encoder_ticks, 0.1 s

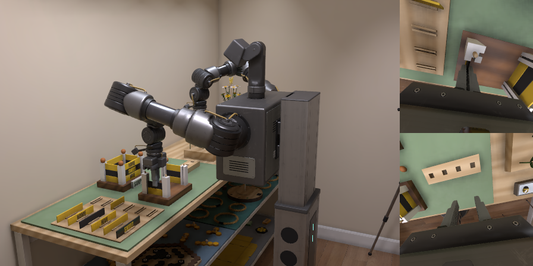R joints 127 46 -123 120 -73 18 -20, 455 -335 190, 0 0 -100, -1 -100 0, 37. L joints 108 8 -116 111 -62 9 11, 454 71 89, 0 0 -100, 0 -100 0, 3. Torso joints 688. Base. Camera -464 1445 727, 44 -86 -25, -89 -45 -2
3489,2574,644,3414,1217,2257,1816,37,3277,2137,725,3307,1345,2149,2171,3,688,0,0,2048

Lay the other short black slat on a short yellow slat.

3489,2574,644,3414,1217,2257,1816,37,3277,2136,725,3306,1345,2149,2171,21,688,0,0,2048
